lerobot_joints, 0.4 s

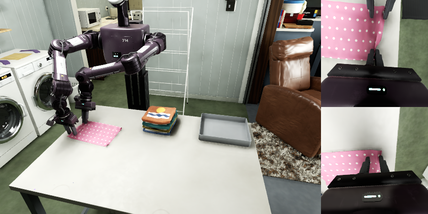R joints 94 12 -127 55 -67 30 -38, 583 -156 821, -14 2 -99, -11 -99 0, 27. L joints 81 -12 -103 73 -74 -30 169, 471 -142 821, 41 -1 -91, -10 -99 -3, 4. Torso joints 705. Base. Camera 1370 522 1513, -84 -19 -51, -21 98 -1
{"right_j1.pos": 94.4, "right_j2.pos": 11.5, "right_j3.pos": -127.2, "right_j4.pos": 54.8, "right_j5.pos": -66.6, "right_j6.pos": 29.9, "right_j7.pos": -38.3, "right_grip.pos": 25, "left_j1.pos": 80.9, "left_j2.pos": -12.4, "left_j3.pos": -103.1, "left_j4.pos": 73.1, "left_j5.pos": -74.0, "left_j6.pos": -29.6, "left_j7.pos": 169.0, "left_grip.pos": 4, "t1.pos": 704.8, "forward.pos": 0.0, "left.pos": 0.0, "turn_left.pos": 0.0}

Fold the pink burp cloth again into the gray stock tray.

{"right_j1.pos": 93.9, "right_j2.pos": 11.2, "right_j3.pos": -127.4, "right_j4.pos": 54.2, "right_j5.pos": -66.3, "right_j6.pos": 29.9, "right_j7.pos": -38.4, "right_grip.pos": 25, "left_j1.pos": 80.9, "left_j2.pos": -12.4, "left_j3.pos": -103.1, "left_j4.pos": 73.1, "left_j5.pos": -74.0, "left_j6.pos": -29.6, "left_j7.pos": 169.1, "left_grip.pos": 0, "t1.pos": 704.8, "forward.pos": 0.0, "left.pos": 0.1, "turn_left.pos": 0.0}
